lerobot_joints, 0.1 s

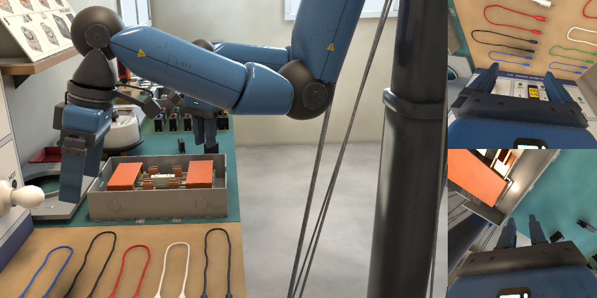R joints -11 -12 112 0 -99 142, 353 -163 98, 0 1 -100, 75 -66 -1, 29. L joints 11 10 106 0 -101 -11, 526 305 203, 24 5 -97, -1 100 5, 94. Torso joints 845. Base. Camera 303 926 475, 0 -94 -35, -100 1 -3
{"right_j1.pos": -10.8, "right_j2.pos": -12.3, "right_j3.pos": 111.6, "right_j4.pos": 0.3, "right_j5.pos": -99.4, "right_j6.pos": 142.2, "right_grip.pos": 31, "left_j1.pos": 11.4, "left_j2.pos": 9.5, "left_j3.pos": 105.7, "left_j4.pos": 0.0, "left_j5.pos": -101.0, "left_j6.pos": -11.3, "left_grip.pos": 100, "t1.pos": 845.0, "forward.pos": 0.0, "left.pos": 0.0, "turn_left.pos": 0.0}

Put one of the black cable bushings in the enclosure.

{"right_j1.pos": -0.4, "right_j2.pos": -13.8, "right_j3.pos": 111.6, "right_j4.pos": -0.3, "right_j5.pos": -97.7, "right_j6.pos": 147.7, "right_grip.pos": 31, "left_j1.pos": 11.4, "left_j2.pos": 9.5, "left_j3.pos": 105.7, "left_j4.pos": 0.0, "left_j5.pos": -101.0, "left_j6.pos": -11.3, "left_grip.pos": 100, "t1.pos": 845.0, "forward.pos": -0.1, "left.pos": -0.1, "turn_left.pos": 0.0}
